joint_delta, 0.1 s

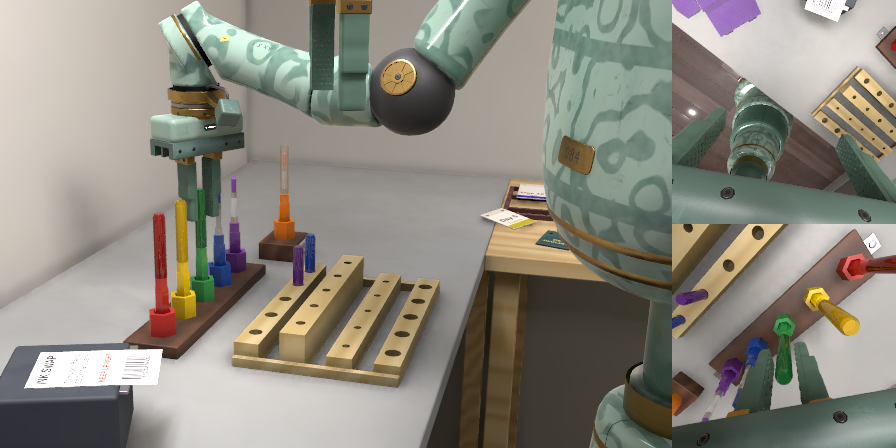R joints 36 -6 44 82 106 130 -36, 437 -418 936, -1 1 -100, 82 57 0, 22. L joints 85 6 -84 102 124 -119 136, 346 -42 1139, 0 0 -100, 0 -100 0, 110. Torso joints 475. Base. Camera 506 709 1238, -20 -94 -28, -98 21 2

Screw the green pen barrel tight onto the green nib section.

R477517467508529517249500 B500500500
